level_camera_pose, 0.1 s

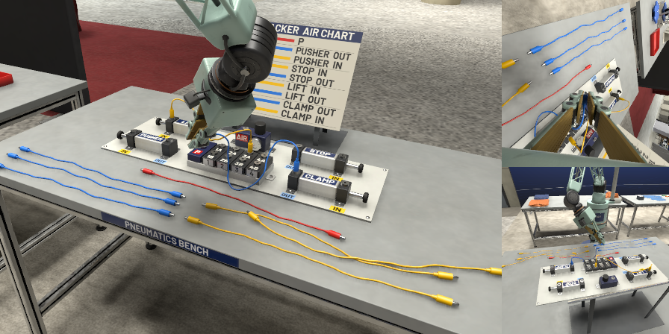R -120 427 891, -37 76 53, -33 -64 69, 12. Camera 567, 1 49 87, 100 -3 0
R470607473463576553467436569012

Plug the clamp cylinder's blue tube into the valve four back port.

R475607471474579556455439565000
